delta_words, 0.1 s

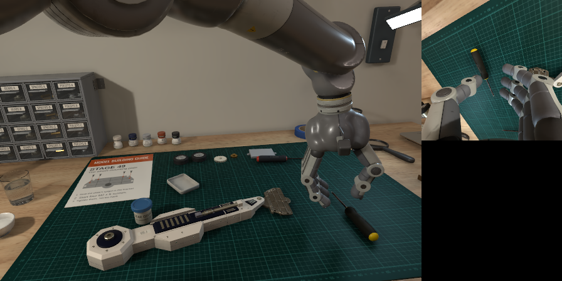R 259 315 489, 18 98 -3, -93 18 31, 40, tips 0 -33 175, 30 30 178, 0 30 178, -30 30 178. Camera 396, -1 37 93, 100 4 0

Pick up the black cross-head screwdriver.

R right 15 up 2 near 5 tipnear 1 ccw 9 tipright 2 open 1t500500500i500501500m500501500r500501500
